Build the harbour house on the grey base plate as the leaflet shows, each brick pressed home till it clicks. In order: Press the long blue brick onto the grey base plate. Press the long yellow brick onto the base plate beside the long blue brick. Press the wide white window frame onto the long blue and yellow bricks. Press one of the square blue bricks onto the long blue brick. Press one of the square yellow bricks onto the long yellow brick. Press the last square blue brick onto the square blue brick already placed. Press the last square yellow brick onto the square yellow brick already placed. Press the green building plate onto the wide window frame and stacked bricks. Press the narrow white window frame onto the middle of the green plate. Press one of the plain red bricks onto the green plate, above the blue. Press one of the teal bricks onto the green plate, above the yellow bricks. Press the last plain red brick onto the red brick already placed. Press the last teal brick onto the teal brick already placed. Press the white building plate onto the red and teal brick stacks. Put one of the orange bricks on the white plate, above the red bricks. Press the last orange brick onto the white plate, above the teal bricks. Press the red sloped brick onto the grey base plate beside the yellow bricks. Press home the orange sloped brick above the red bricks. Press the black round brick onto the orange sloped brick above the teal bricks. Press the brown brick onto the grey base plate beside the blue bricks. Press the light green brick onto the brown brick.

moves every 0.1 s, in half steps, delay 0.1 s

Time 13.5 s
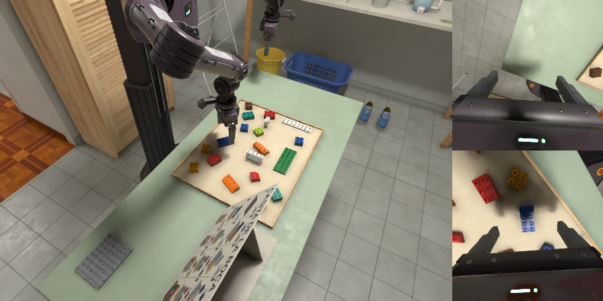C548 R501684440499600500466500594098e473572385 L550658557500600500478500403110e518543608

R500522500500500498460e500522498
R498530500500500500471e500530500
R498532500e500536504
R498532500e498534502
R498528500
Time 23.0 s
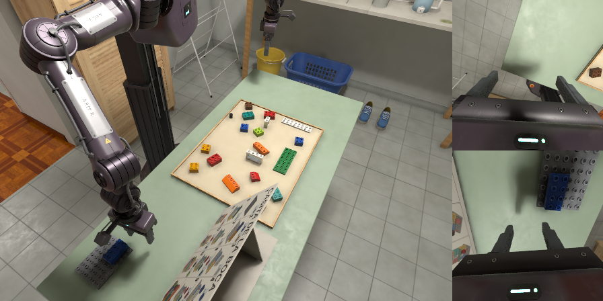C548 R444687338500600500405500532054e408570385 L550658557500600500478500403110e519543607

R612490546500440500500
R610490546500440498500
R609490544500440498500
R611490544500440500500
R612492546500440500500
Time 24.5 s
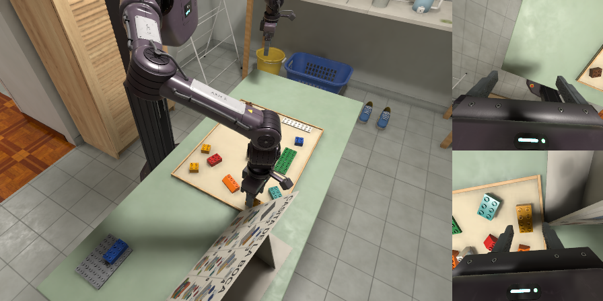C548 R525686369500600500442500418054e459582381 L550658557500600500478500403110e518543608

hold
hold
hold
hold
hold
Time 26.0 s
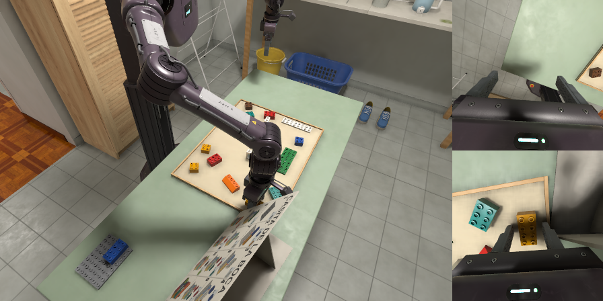C548 R526696369500600500443500418054e464586383 L550658557500600500478500403110e518543608

hold
R498496502500500500460
R498496502500500500460
R498498502500500500460
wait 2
R498498502500500500460
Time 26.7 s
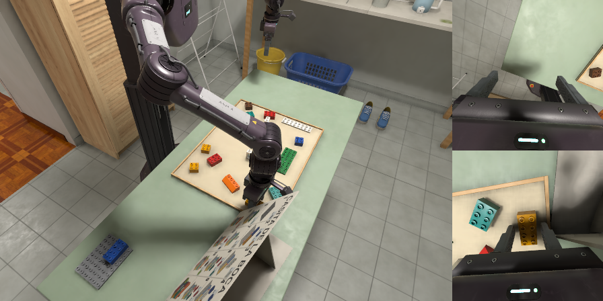C548 R526696369500600500443500418034e464586383 L550658557500600500478500403110e518543608

hold
hold
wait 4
R494476500
R482456501500502500500
R450458502500508500500
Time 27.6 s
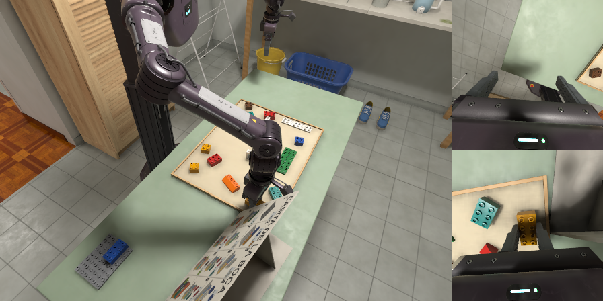C548 R525692369500600500442500418031e463586382 L551658557500600500478500403110e518543608

R416472500500514500500
R391488490500526500500
R380500481500538500500
R379504469500546500500
R383504460500552500500
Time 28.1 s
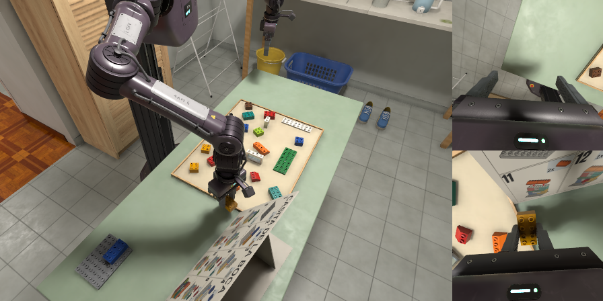C548 R495688365500600500421500439031e434578378 L550658557500600500478500403110e518543608

R384500454500554500500
R386494450500552500500
R388490446500552500500e437480515
R389488440500552500500e447486516
R393488438500552500500e455488515
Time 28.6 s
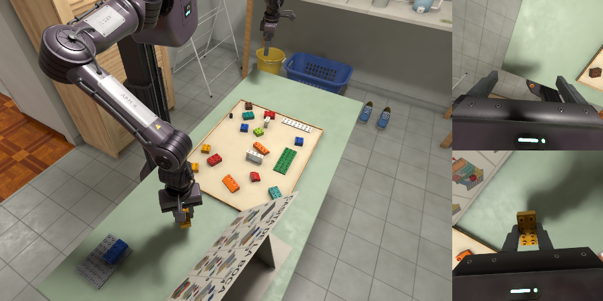C548 R467688352500600500402500481031e418572381 L550658557500600500478500403110e518543608

R395486435500552500500
R397486435500552500500
R397486433498552500500
R399486431498550500500
R401488433500546500500
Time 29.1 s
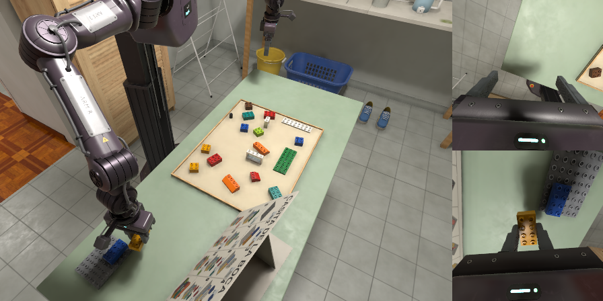C548 R435684331500600500407500535031e408569385 L550658557500600500478500403110e519543608

R411492438500534500500
R424500445498522502500
R439508456498512502500
R452514469
R469520484
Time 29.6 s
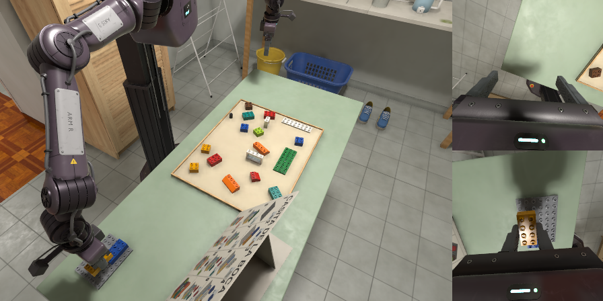C548 R416685317500600500415499553031e414572383 L550658557500600500478500403110e519543608

R486520495
R494510500
hold
hold
hold
R500516502
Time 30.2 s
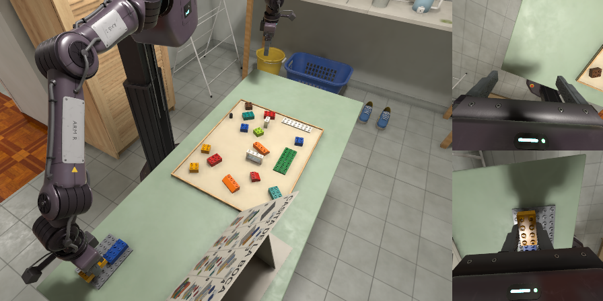C548 R413688316500600500415500553031e418574381 L550658557500600500478500403110e519543608

R502532502
R504528504
R500514506
R498506506
R498502506
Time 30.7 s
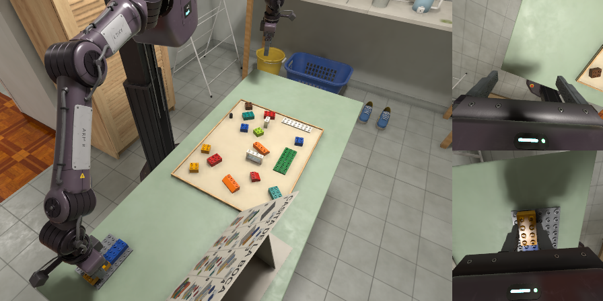C548 R414695316499600500415499553031e422577380 L551658557500600500478500403110e519543608

R500500504
R500502502
R500508502
R500512502
R500518502
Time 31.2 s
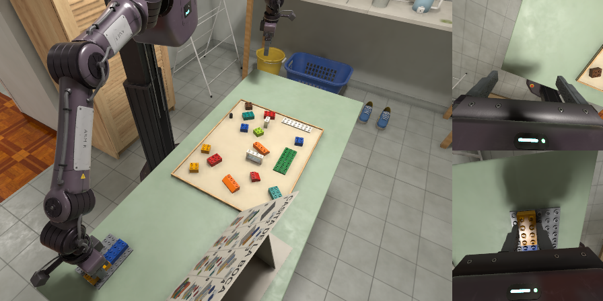C548 R414695316500600500415500553031e424578380 L550658558500600500478500403110e519543607

R500522502500500500500
R500524502
R500518502
R500510502
R500504504
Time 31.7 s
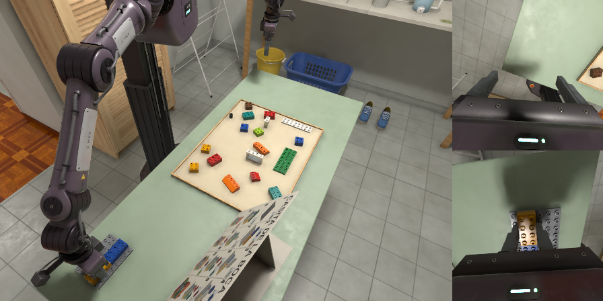C548 R414696316500600500415500553031e425579380 L551659558500600500478500403110e519543607

R500502504
hold
hold
R498498502
hold
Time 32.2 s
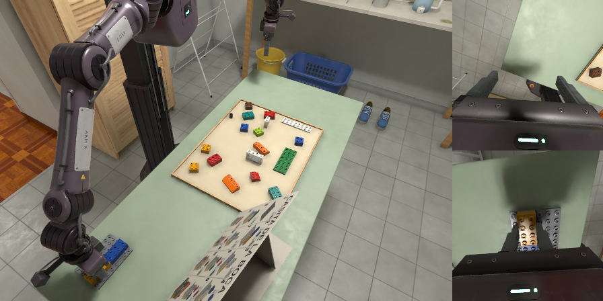C548 R414696316500600500415500553031e424578380 L550658557500600500478500403110e519543607

hold
hold
R500498502500500500513
hold
hold
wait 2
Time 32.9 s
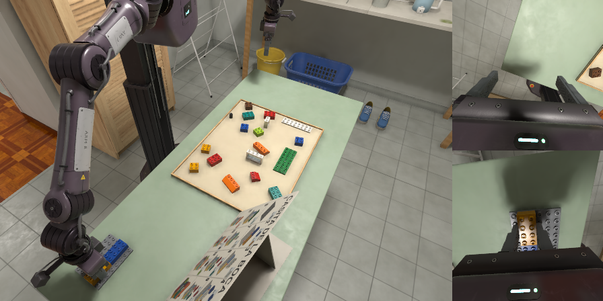C548 R414696316500600500415500553033e424578380 L550658557500600500478500403110e519543608

hold
hold
R502484506
R509466513
R531462536
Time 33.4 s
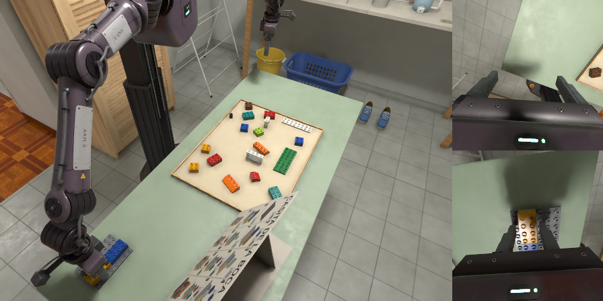C548 R415693317500600500415500553044e420575381 L550658557500600500478500403110e519543608

R556468558502494500500
R575472573502482500500
R586478580500474500500
R590484582500466500500
R590488584500458500500
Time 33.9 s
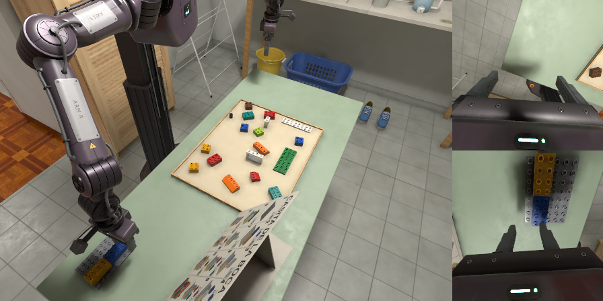C548 R434687334500600500408500540044e408568385 L550658557500600500478500403110e519543608

R588488584500454500500
R588490584502454500500
R590490584502454500500
R590490584500454500500
R588490584500454500500
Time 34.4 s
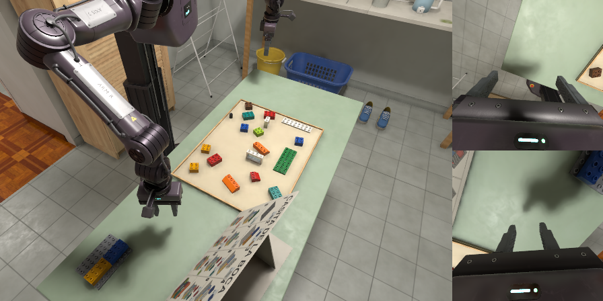C548 R459684356500600500400500496044e409566385 L550658557500600500478500403110e519543607

R590490584502454500500
R590490584502454500500
R590490584500454500500
R588490584500454498500
R588488584500454498500
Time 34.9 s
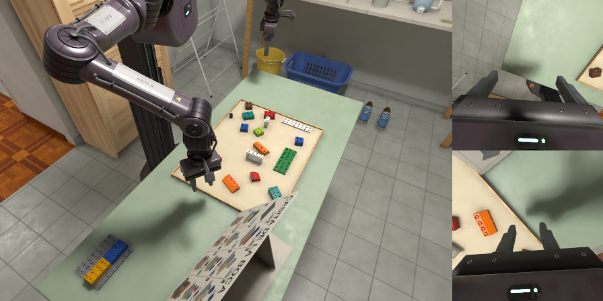C548 R485681379500600500412500453044e420571381 L550658557500600500478500403110e519543607

R590488584500454500500
R590490584500456500500
R588492582500460500500e604526500
R586494580500464500500
R579496572500472500500
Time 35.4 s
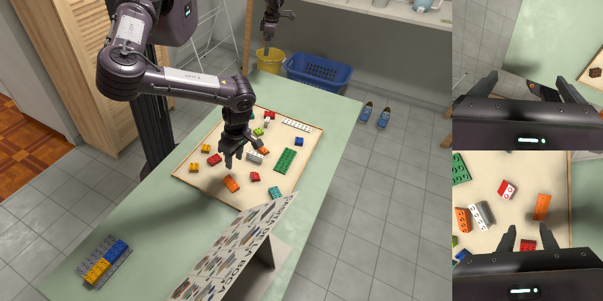C548 R510679402500600500439500421044e444580378 L550658557500600500478500403110e519543608

R567502567502482500500
R556506554500490500500
R543510543500496500500
R530514530
R515516517
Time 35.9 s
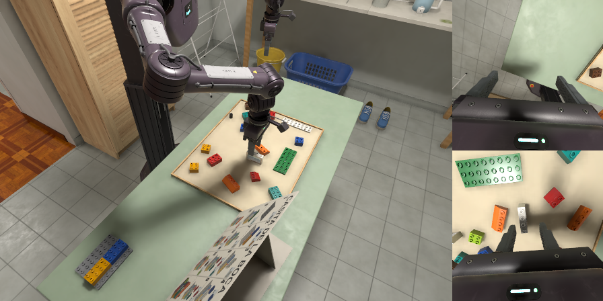C548 R527681417499600500450500414044e466586383 L551658557500600500478500403110e518543608

R504512506
R500504502
hold
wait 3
R498498498
R496498496
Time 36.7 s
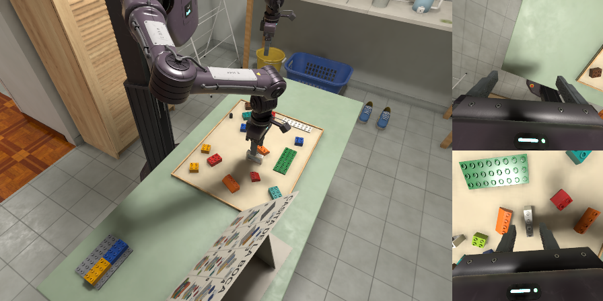C548 R529683418500600500450500414044e469587385 L550658557500600500478500403110e518543608

hold
hold
hold
R496512502
R494526502
R494532502
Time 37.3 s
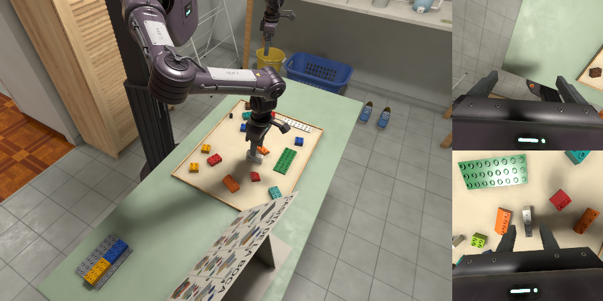C548 R528684418500600500449500414044e468588385 L550658557500600500478500403110e518543608

R496536500
R498534500
R498530500
R498522500
R498512500
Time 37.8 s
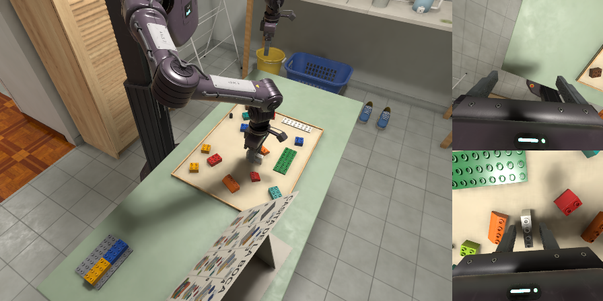C548 R528694418499600500450500414044e470592386 L550658557500600500478500403110e518543608

R498506500
hold
hold
R498498502
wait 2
R498498500500498500460
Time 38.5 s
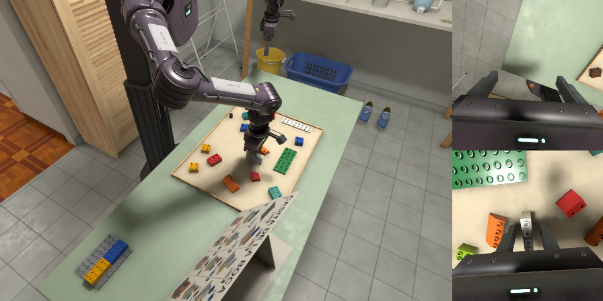C548 R528696418500600500449500414044e470592386 L550658557500600500478500403110e518543608

R498498500500498500460
R498500500500500500460
hold
R498498500500500500462
hold
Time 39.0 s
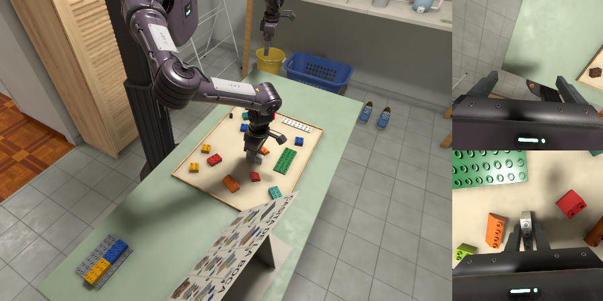C548 R528696418499600500450500413017e470592387 L550658557500600500478500403110e518543608

hold
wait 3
R494480498
R487460493
R468452474500506498500
R445454454500510500500
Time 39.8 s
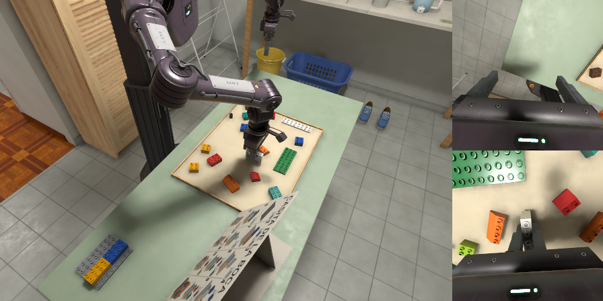C548 R526690417500600500450500414015e465589384 L551658557500600500478500403110e518543608

R423466435500518500500
R412478426500528500500
R408486424500538500500
R408490424500544500500
R408496424500546500500
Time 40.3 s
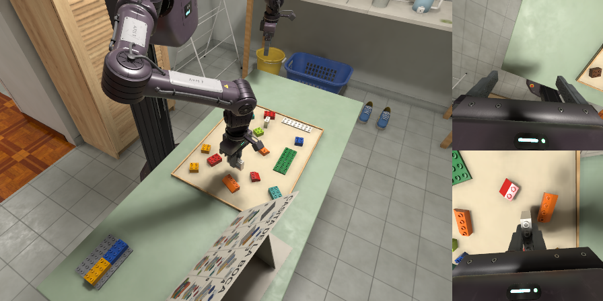C548 R506683400500600500432500427015e443581378 L550658557500600500478500403110e518543608

R410498424500546500500
R408498424500546502500
R406498425500546502500
R408498424500546500500e431472519
R410498424498546500500e441480520
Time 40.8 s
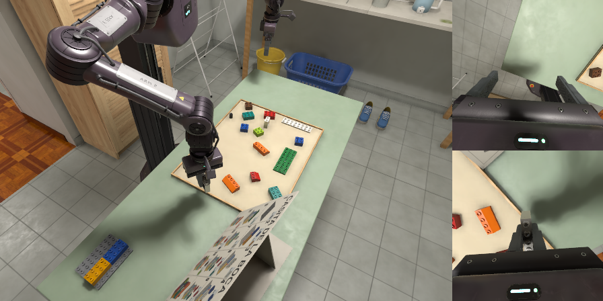C548 R478683376499600500405500468015e416570382 L550658557500600500478500403110e518543608

R410496426498546500500
R408496426500546500500
R408498424500546500500
R408498424498546500500
R410498424498546500500e479498512
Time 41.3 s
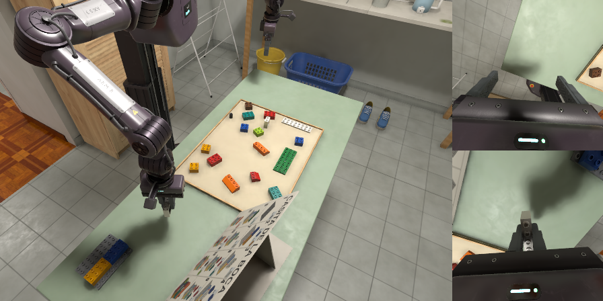C548 R453682355500600500401500513015e405564387 L550658557500600500478500403110e519543607

R408498426500544500500
R411500428500540500500
R415502430498534500500
R425504437498524500500
R434508445500514500500
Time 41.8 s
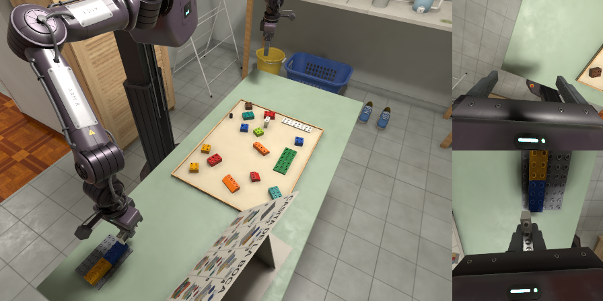C548 R429683334500600500413500549015e405566387 L550658557500600500478500403110e519543608

R445512456500508500500
R458514467
R472516480
R485514491
R494508496498500500500
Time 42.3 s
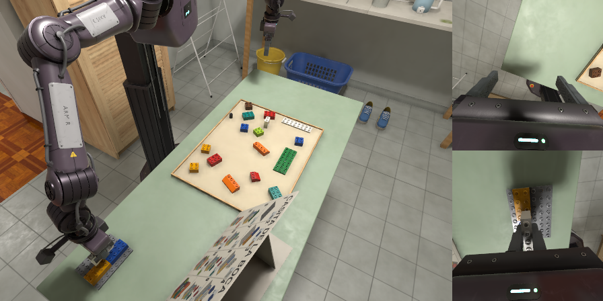C548 R417687325500600501415500553015e410569384 L550658557500600500478500403110e519543608

hold
hold
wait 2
R498498504
hold
R498496504
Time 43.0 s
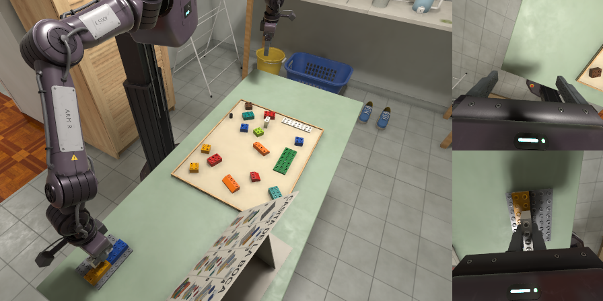C548 R416688324500600500415500553015e411570384 L550658557500600500478500403110e519543608

hold
hold
hold
R500504502
R500510502
R500508502
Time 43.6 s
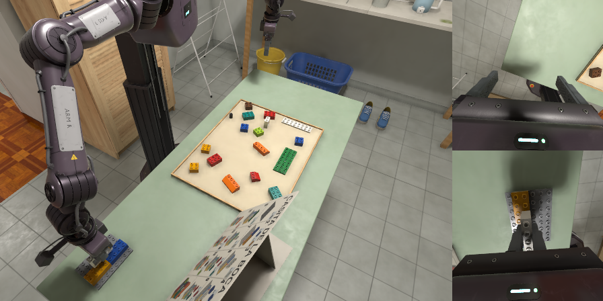C548 R417689324500600500415500553015e411570384 L550658557500600500478500403110e519543608

R500504502
R500504502
R498504502
R498506502
R498510502
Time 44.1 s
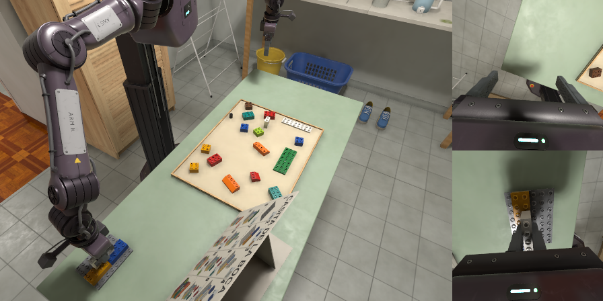C548 R417691324500600500415500553015e412571383 L550658557500600500478500403110e519543608

R498514502
R498516502
R498514502
hold
R498508502
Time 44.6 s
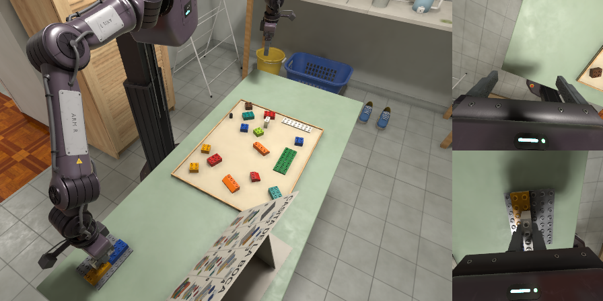C548 R417692324500600500415500553015e413572383 L550658558500600500478500403110e519543607

R500502502
R500500502
hold
R498500502
hold
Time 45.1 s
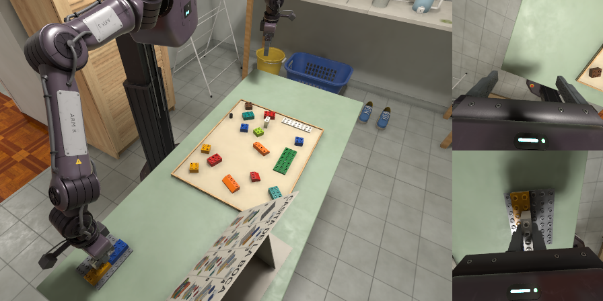C548 R417692324500600500415500553015e413571383 L550658557500600500478500403110e519543607

R498500502500500500523
hold
hold
hold
hold
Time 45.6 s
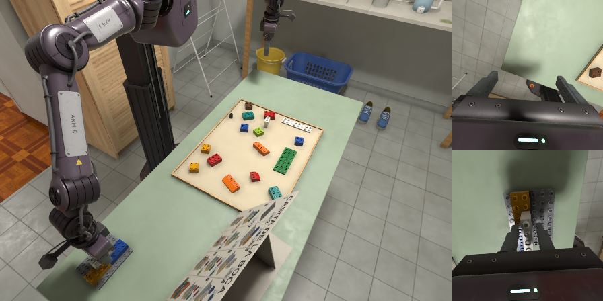C548 R417692324500600500415500553038e413571383 L550658557500600500478500403110e519543608

hold
R498494504
R498476502
R500458506
R516448527
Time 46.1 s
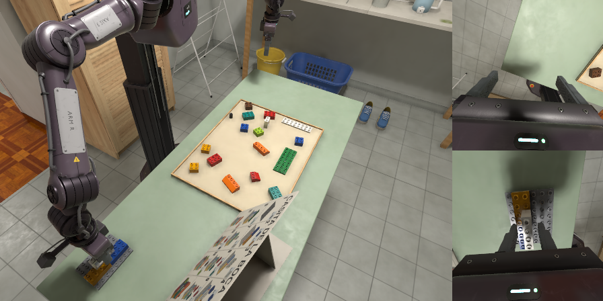C548 R417687324500600500415500553038e410569384 L550658557500600500478500403110e518543608

R536444550
R549458571500498500500
R560478584500496500500
R565490588502494500500
R565496588502494500500
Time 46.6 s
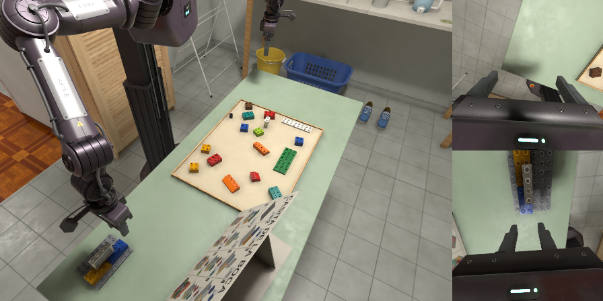C548 R429678341500600499414500551038e400561391 L550658557500600500478500403110e519543608

R565500588500494500500e487500509
R565500590500492500500
R565500590502490498500
R563502590502490500500
R565502590500492500500
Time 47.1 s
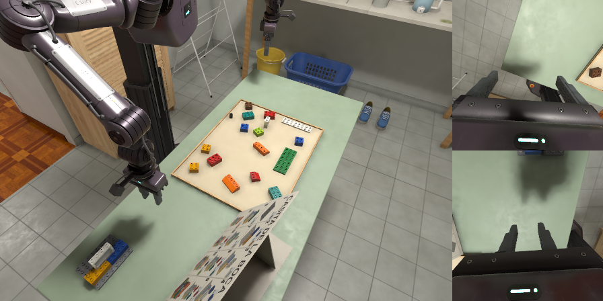C548 R448678365500600500410500544038e398560393 L550658557500600500478500403110e519543607

R566502587500492498500e523520482
R565502588500490500500e528526478
R563502588500490500500
R565502590502492500500
R565502590502492500500
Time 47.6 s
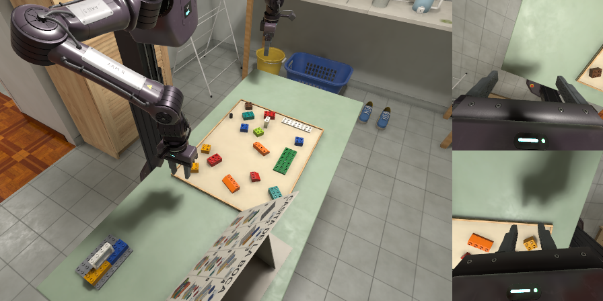C548 R468679392500600500407500536038e408566385 L550658557500600500478500403110e519543607

R565502588500490500500
R563502588500490500500
R565502588500492500500
R565502588500492500500
R565502590500490500500
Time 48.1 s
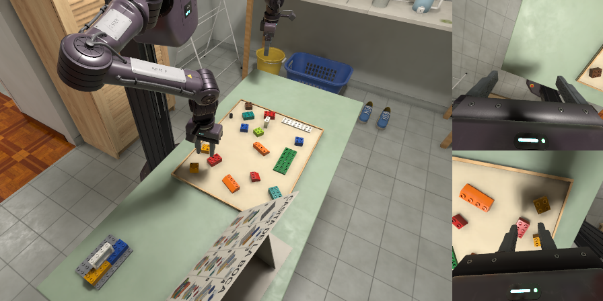C548 R485680413499600500404500529038e427575379 L550658557500600500478500403110e519543607

R565502588500492500500e621540503
R565502588500492498500
R565502588500492498500
R561504590500492500500
R561506588500494500500e616522548
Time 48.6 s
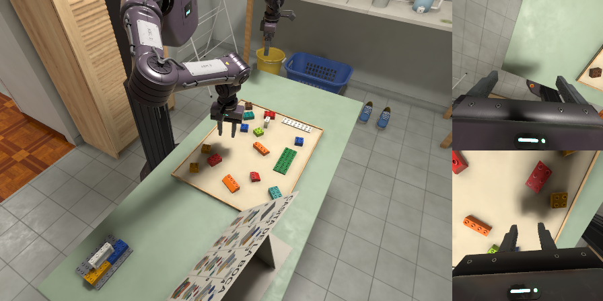C548 R504681438500600500402500521038e459587381 L550658557500600500478500403110e518543608

R560508582502496500500e610504556
R553510572500496500500e596494555
R542514559e574498551
R531518546e551508542
R518520529
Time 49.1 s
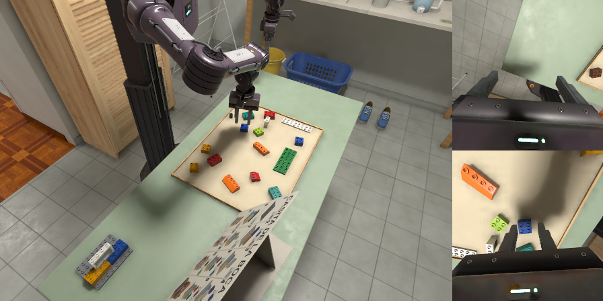C548 R519685458500600499401500517038e486589395 L551658558500600500478500403110e518543608

R509518515
R504510506
hold
hold
hold
hold
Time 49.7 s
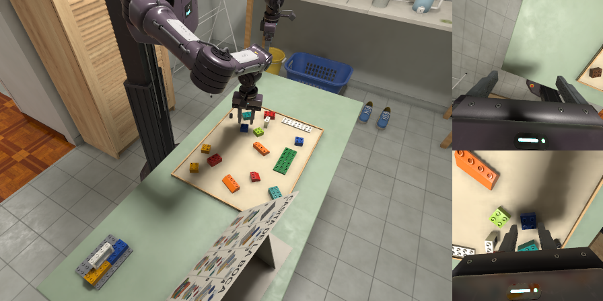C548 R521688461500600500401500517038e491591400 L550658558500600500478500403110e518543608

R498500496
hold
hold
hold
R498498498500500500505
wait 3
